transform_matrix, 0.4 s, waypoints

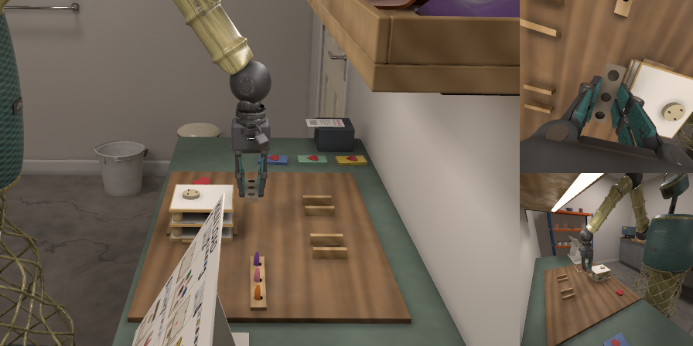R 741 -169 120, 2 0 -100, -100 2 -2, 28. Base. Camera 703 -1417 660, 4 92 -38, 100 -4 2
matrix: -0.025 -1.000 0.019 0.741 -1.000 0.025 0.003 -0.169 -0.003 -0.019 -1.000 0.120; gripper: 0.028
base: 0.000 0.000 0.000

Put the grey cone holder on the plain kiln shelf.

matrix: -0.017 -1.000 0.008 0.678 -1.000 0.017 -0.003 -0.166 0.003 -0.008 -1.000 0.131; gripper: 0.022
